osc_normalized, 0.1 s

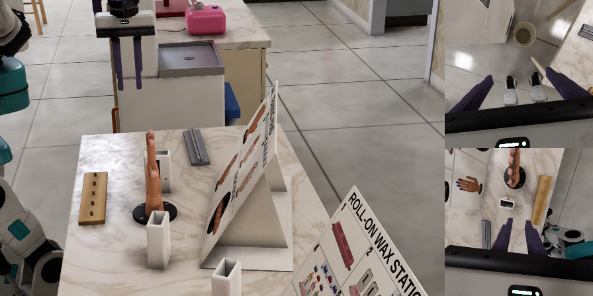R 227 -523 281, 0 0 -100, -88 48 0, 30. L 441 -4 276, 0 0 -100, 0 -100 0, 128. Base. Camera -471 -1866 802, 53 74 -42, 81 -59 -1

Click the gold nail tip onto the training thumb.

done
